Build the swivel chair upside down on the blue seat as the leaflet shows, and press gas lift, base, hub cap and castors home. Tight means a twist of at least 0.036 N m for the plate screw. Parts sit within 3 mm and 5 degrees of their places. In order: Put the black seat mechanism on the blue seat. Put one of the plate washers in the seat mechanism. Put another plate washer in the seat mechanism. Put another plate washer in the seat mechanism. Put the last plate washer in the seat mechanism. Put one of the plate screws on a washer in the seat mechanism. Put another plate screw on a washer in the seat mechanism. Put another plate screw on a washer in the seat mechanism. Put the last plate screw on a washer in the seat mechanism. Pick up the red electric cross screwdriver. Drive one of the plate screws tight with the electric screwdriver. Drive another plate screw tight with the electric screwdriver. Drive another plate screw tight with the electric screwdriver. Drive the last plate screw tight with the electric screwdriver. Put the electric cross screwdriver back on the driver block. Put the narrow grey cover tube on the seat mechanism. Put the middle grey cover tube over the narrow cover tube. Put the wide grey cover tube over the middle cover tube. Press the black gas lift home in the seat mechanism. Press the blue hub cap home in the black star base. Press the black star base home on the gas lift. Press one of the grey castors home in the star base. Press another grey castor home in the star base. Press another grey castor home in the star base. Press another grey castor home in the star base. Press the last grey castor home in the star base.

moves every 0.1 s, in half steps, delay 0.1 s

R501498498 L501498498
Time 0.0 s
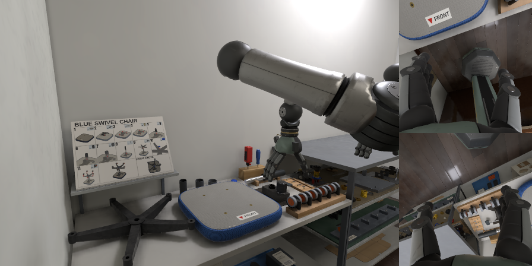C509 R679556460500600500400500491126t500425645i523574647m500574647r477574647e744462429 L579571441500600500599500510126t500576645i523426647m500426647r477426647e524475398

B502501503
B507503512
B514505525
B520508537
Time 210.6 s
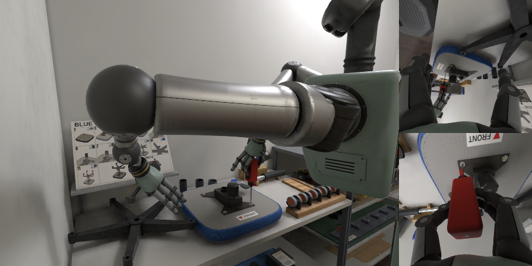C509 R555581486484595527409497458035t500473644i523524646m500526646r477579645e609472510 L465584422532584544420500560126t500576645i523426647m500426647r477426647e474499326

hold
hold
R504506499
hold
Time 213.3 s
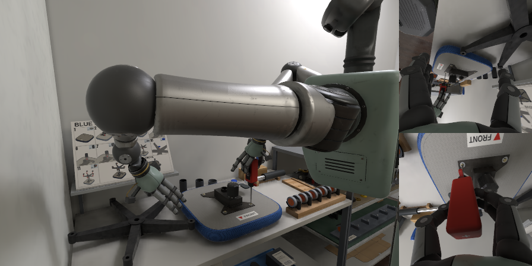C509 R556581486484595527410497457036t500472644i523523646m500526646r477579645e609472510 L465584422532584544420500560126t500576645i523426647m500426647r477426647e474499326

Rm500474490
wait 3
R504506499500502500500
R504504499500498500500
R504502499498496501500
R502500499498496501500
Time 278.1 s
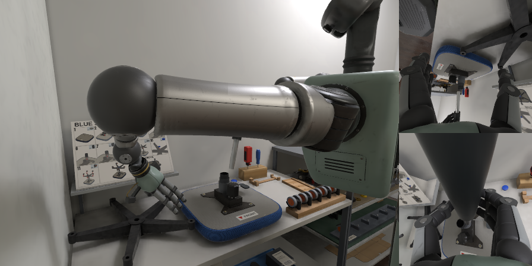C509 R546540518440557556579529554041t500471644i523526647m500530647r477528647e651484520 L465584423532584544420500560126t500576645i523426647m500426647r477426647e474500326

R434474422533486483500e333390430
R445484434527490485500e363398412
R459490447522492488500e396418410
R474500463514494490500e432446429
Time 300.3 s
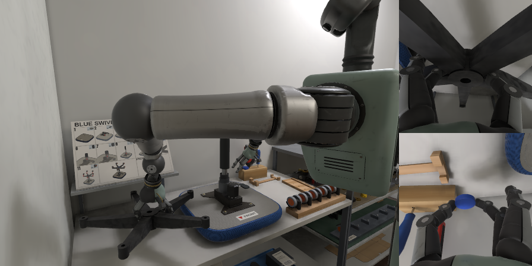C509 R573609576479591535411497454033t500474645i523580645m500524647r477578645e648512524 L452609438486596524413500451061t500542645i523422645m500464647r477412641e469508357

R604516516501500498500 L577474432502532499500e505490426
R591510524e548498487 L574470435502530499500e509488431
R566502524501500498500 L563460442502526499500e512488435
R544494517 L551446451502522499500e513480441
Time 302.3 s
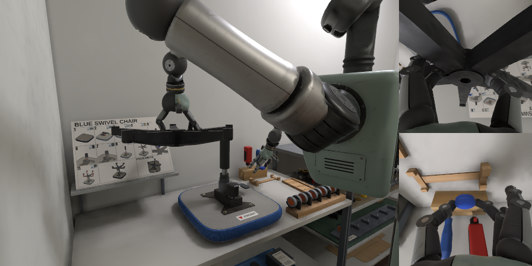C509 R598611582481592536411500454033t500474645i523580645m500524647r477578645e668512519 L478527440496596528401500485061t500542645i523422645m500464647r477412641e484462344

L563454568e525466570
L568466571e526470576
L573476572e529474579
L573484572e529482579
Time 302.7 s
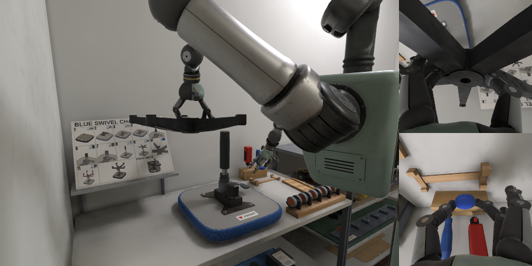C509 R598611582481592536411500454033t500474645i523580645m500524647r477578645e668512519 L492519456496596528401500484061t500542645i523422645m500464647r477412641e489454359

L573488574e533486580
L571492574e538490581
L573494574e543494584
R501496498 L573494572e546496581
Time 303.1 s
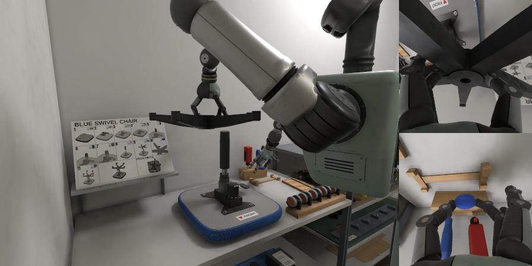C509 R598612582481592536411500454033t500474645i523580645m500524647r477578645e668512519 L508518474495596527401500484061t500542645i523422645m500464647r477412641e497450378

L570494571e549500578
L564494564e552502571
L555494554e549504560
L547494544e542504549
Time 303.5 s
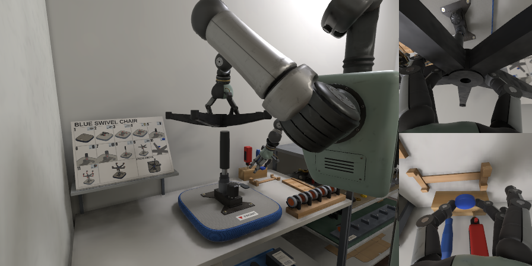C509 R599612583481592536411500454033t500474645i523580645m500524647r477578645e668512519 L522519490495596528401500484061t500542645i523422645m500464647r477412641e508450395

L530494529502500499500e532504535
L519492516e522504521
L510492506e511502512
Le505500505
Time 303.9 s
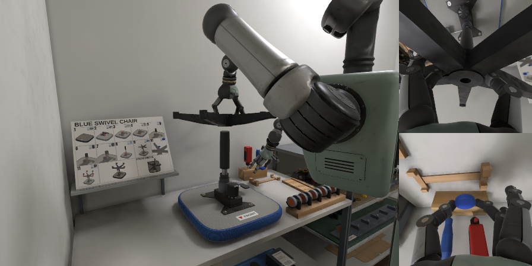C509 R599612582481592536411500454033t500474645i523580645m500524647r477578645e668512519 L528519497496596528401500484061t500542645i523422645m500464647r477412641e515451403

hold
L500492494502500499500
L501490496
hold
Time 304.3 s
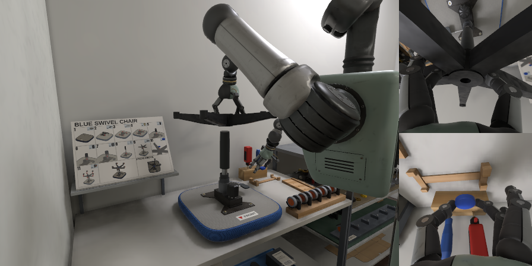C509 R599611582481592536411500454033t500474645i523580645m500524647r477578645e668512519 L529519497496596528401500484061t500542645i523422645m500464647r477412641e515451403

hold
L498494494504500501500
L498498494506500500500
L498502494508502500500
L500504494508502500500
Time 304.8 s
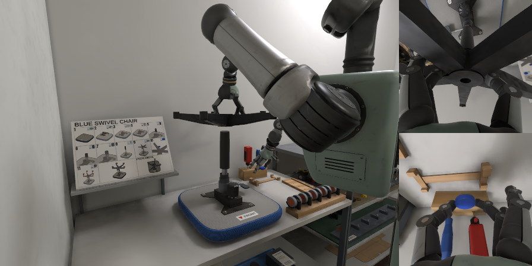C509 R599611583481592536411500454033t500474645i523580645m500524647r477578645e668512519 L528520497496595530401500484061t500542645i523422645m500464647r477412641e513451402

L500506494508500500500
L500506494510500499500
L500504494
L498500494
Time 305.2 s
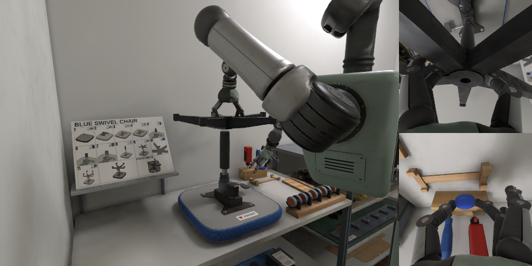C509 R599611582481592536411500454033t500474645i523580645m500524647r477578645e668512519 L528523497496594535401501485061t500542645i523422645m500464647r477413641e508453400

L501502496502500499500
L503504495
L502504493
L500504494
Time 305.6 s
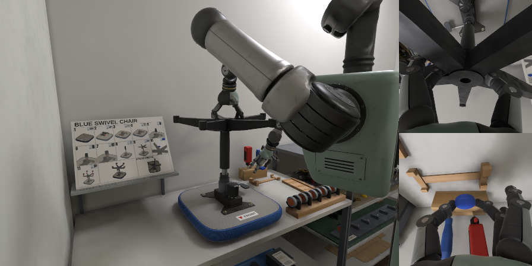C509 R599612583481592536411500454033t500474645i523580645m500524647r477578645e668512519 L528525497496593536401502485061t500542645i523422645m500464647r477413641e507454400

L501504496
L501500496
hold
L500492494
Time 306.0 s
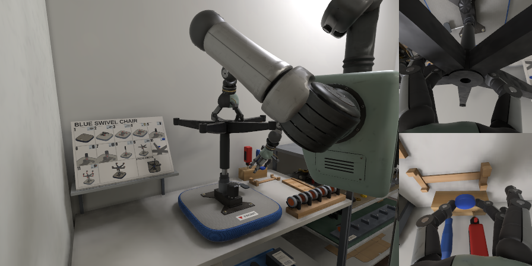C509 R599611582481592536411500454033t500474645i523580645m500524647r477578645e668512519 L528528497497593536401502485061t500542645i523422645m500464647r477413641e506456400

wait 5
L500492494
hold
Rt500509498i500499500m500483495r500499500
hold
hold
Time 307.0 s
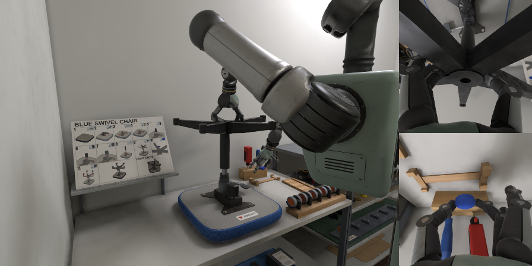C509 R599611582481592536411500454033t500473645i523579645m500524647r477578645e668512519 L528528497497593536401502485061t500542645i523422645m500464647r477413641e506456400

Ri500499500 L500500494
L500510494e499506504
L498522494e496510507
L499528496e492514508
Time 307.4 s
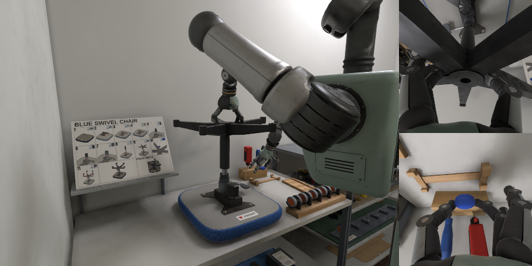C509 R599612582481592536411500454033t500473645i523578645m500524647r477577645e668512519 L528530497496593536401502485061t500542645i523422645m500464647r477413641e505456400

L500530494e492516508
L500526494e492516508
L500520494e494514508
L502516493e496512507
